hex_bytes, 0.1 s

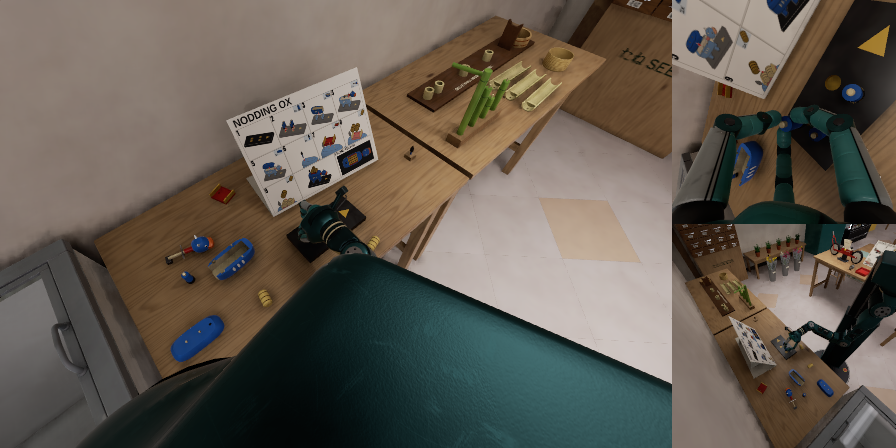R -79 656 422, -41 71 57, 43 70 -57, 15, tips 0 -12 149, 16 9 151, -15 8 151. Base. Head -64 58. Camera 747, 0 85 53, 100 0 0

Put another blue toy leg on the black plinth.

80282E82F800800800FFF800800800800800800800800800800800800800800
